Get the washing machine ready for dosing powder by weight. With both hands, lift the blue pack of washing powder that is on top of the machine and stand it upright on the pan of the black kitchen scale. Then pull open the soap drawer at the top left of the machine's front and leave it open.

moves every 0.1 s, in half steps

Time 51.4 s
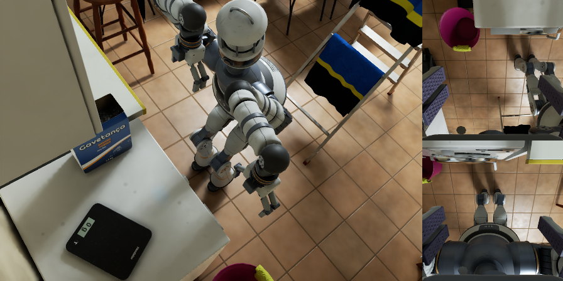C560 R513712426500600500439500579120e492687481 L563725334500600500439500579120e551693396

hold
R496502498498502498500 L494506502504498500500
R490506496496508496500 L482514506508496500500
R476514497492514494500 L460532513518492502500
R460522497484522492500 L437550523530486501500
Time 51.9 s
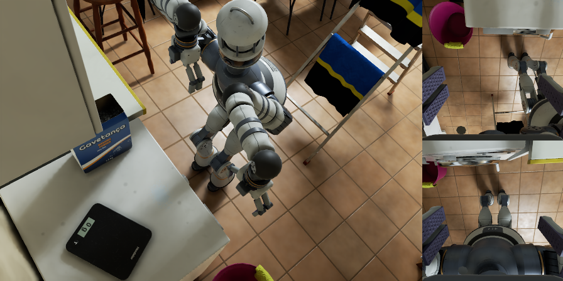C560 R510714425503600495444505583120e490687484 L558729336499600509435493576120e549694394

R450528499476526491500 L425560528538480501500e487524474
R448532505472526491500e433538562 L421560530544480501500e507508472
R450530511472524491500e427552560 L423554532546480503500e527492463
R448530513470522491500e431560564 L423550532546480501500e539490453
R448532515468518493500 L425546534548480501500e547498441
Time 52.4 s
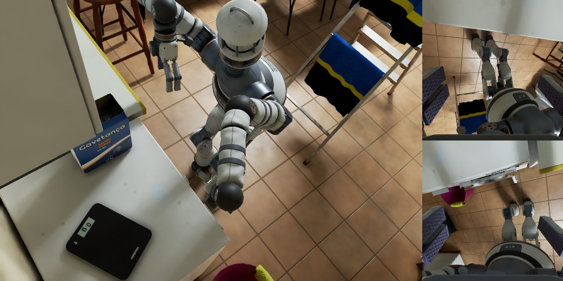C560 R496722427507595468465532588120e474698500 L537744345496588547423467555120e552697385

R448532517468516493500 L427540534550480499500e552510427
R450530519468512491500 L433530534552480499500e556524417
R448532517468510487500 L437524533554482497500e556542411
R446532517468508487500 L441514535554484495500e554560409
R446530517468508485500 L445502537556484495500e550570419
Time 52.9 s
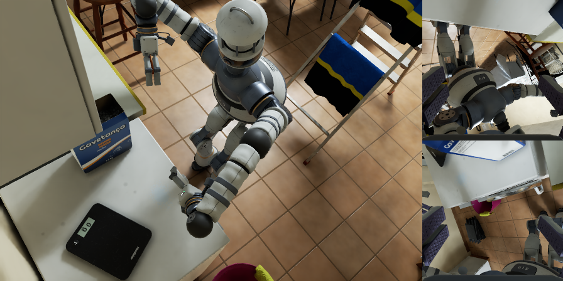C560 R482731432511580441479560577120e465715522 L521751355491557581414454523120e564706364

R448530515470506485500 L447492545544486499500e533548449
R448530511468504483500 L441484557526488507500e520506488
R448530507468502481500 L437488555500486518500e516466516
R446530503470502481500 L439500543479480527500e529440529
R446526497470502481500 L443508527465474533500e543430537
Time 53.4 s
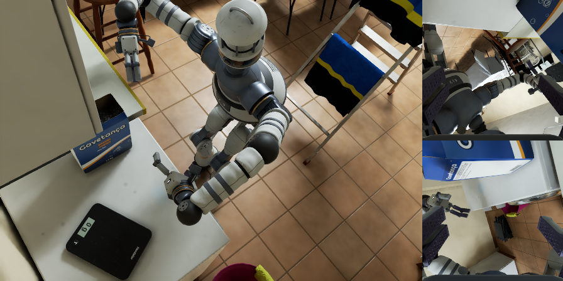C560 R469738434520556420492582556120e466734539 L506750367474549583419442509120e569706361

R446528491470504481500 L444512519461470537500
R446530487470506481500 L446516515463466535500e578464506
R443526479470510485500 L446514511465464535500e609506465
R445526473470516489500 L448508509469462539500e605534452
R445528469472522491500 L446502507471460543500e581534464
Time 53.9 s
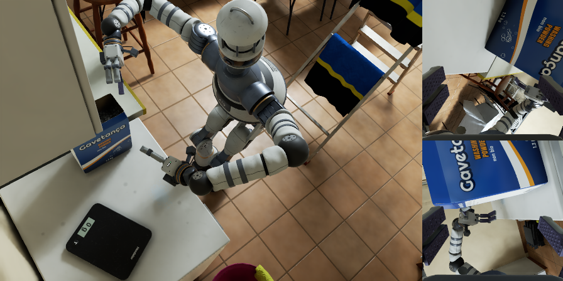C560 R454746429519529406508595531120e468743544 L492754371436555553439421507120e589701359

R447528469476528493500 L444500509475458543500e553530477
R453524467478532499500 L446500507477458543500
R459522467480534502500 L450504505481460542500
R463520469482536502500 L452502505483460542500
R471516473484534502500 L458502505487464538500
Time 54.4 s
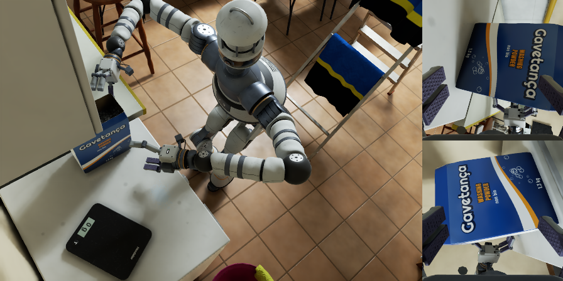C560 R442752421490511401515598510120e467746543 L478755374407532517469405506120e595714351

R482508480486526504500 L468498503489470532500
R486504486490522504500 L474496501493474530500
R482508488492522504500e491458476 L474498501495476528500
R480510486492524504500e487474470 L474498503495478528500
R484512486494522502500 L474498505495478526500
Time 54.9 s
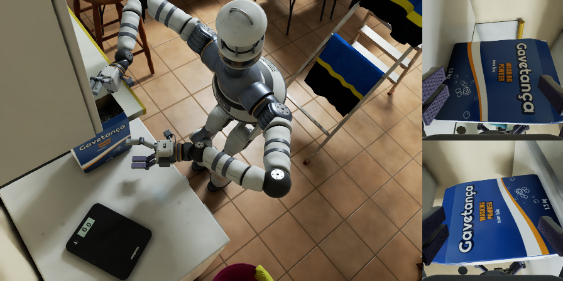C560 R438754417470501405512599497120e465736537 L470754374400508494492401507120e585729345

R488506490496518502500 L480496502497482522500
R492506496498512502500 L488502502498490514500
R498502498498506502500 L496500502500496508500
hold
L500500500
hold
R500500498500500500495 L498500500500500500495
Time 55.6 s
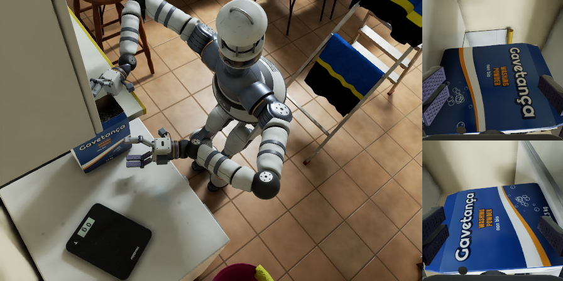C560 R436755417463499407510599494120e463733533 L468754375401498487501400507120e578734345

R500498492 L494500500
R500498486 L488500502
R499498474500498500500 L476498507500498500500
R503500464 L468498511
R507498462 L466498515
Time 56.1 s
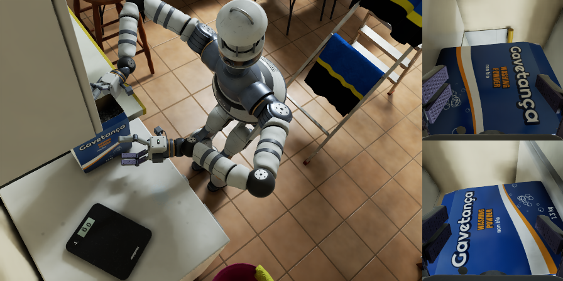C560 R436755411463499407510599494115e461732528 L463754376401498487501400507115e573734347

R513500464 L472498517500498500500
R513498474 L480498516
R512500482 L484500516
R512500484 L486500514
R514500484500498500500 L488500516
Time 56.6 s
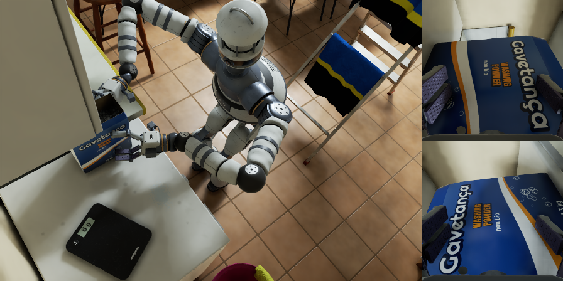C560 R439755405463499407510599495116e459729521 L458754380401499485500400508116e566733350

R516498482 L486500520500502500500
R518496482 L487496524
R518490482 L489490524
R520482482 L489484524
R520468484 L489470524
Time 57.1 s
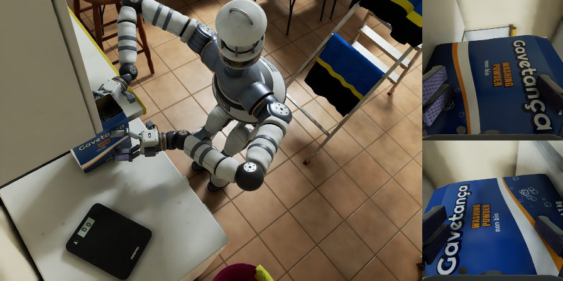C560 R439755404462501407510599497118e460727520 L458754380401501483498400509117e565731350

R520456484 L491456524
R520452484 L491452524
R520458482 L491460524
R520472482 L491474522
L491486524
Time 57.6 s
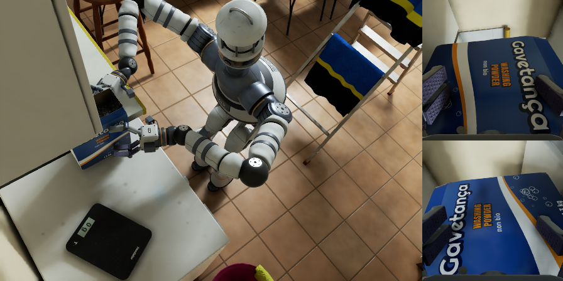C560 R439747404462501407510599497118e462722521 L458746380401501483497400509117e567726351

R518490484
hold
L491492524
R521488477 L492488518
R523484469 L494484510504504506500
R527478455494494498500 L500480498
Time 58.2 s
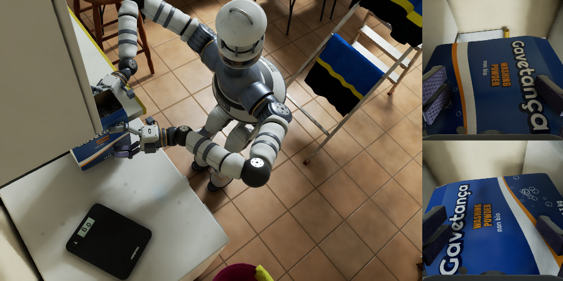C560 R439746402462501407510599497117e462722520 L458745378401501483497400510117e568725351

R531474441494492498500 L506476484504502508500
R538474421494490498500 L511476464504500508500
R544476407494490498500 L515478448504498506500
R548478399492488498500 L519478440504496506500
R548478399492488498500 L519480440504496506500
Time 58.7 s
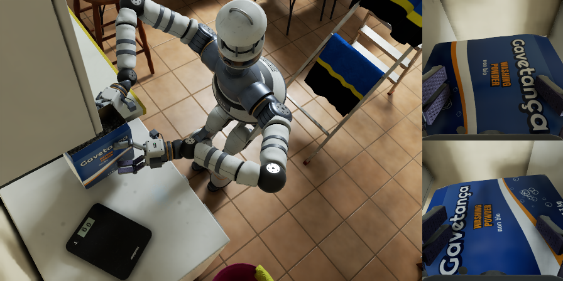C560 R444742384467501406510599498117e461717504 L464741361402501478496401509117e580725348

R548482399494488498500 L517482440504496508500
R548482401494488498500 L517484440504498508500
R550486401492488496500 L519486440504498506500
R550486401492488496500 L517486438502496506500
R550488401494490498500 L517488438504496508500
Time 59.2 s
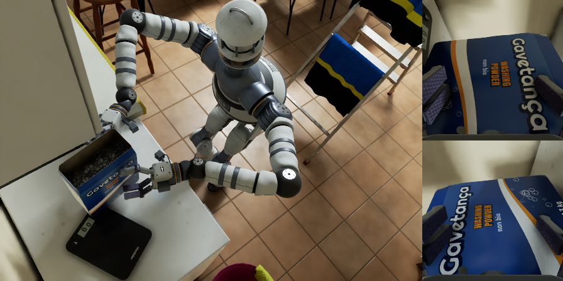C560 R449740361473501404510599498117e464717483 L472739340404501473496401509117e592727345

R550488401494490498500 L517490438504496508500
R552492401494488496500 L517492438504496506500
R552492403492488496500 L515490438502496506500
R550494405492490496500 L515494440502496506500
R552498405494490496500 L515496438502496506500
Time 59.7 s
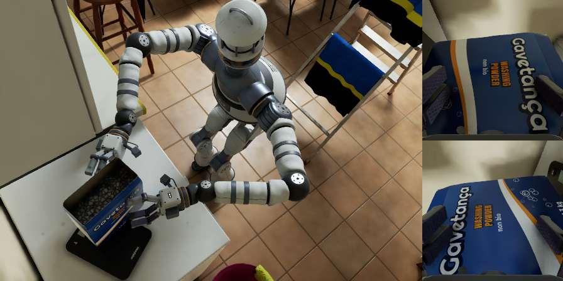C560 R455740338479501402510600499117e471724463 L479739318406501467496400509117e600731344

R550502413 L513502444504498506500
R548508423 L507506452
R543516441 L501514468
R537522459 L496520486502502506500
R529520475 L490518504
